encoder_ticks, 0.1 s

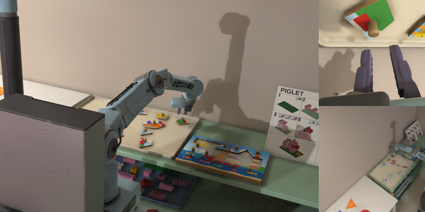R joints -2 77 -33 40 47 62 102, 851 -39 60, 43 25 -87, -48 88 1, 22. Torso joints 499. Base. Camera -910 -550 859, 86 31 -39, 37 -93 7
2020,2924,1672,2500,2577,2748,3203,22,499,0,0,2048

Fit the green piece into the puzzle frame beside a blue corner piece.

2020,2925,1673,2502,2579,2744,3201,22,499,0,0,2048
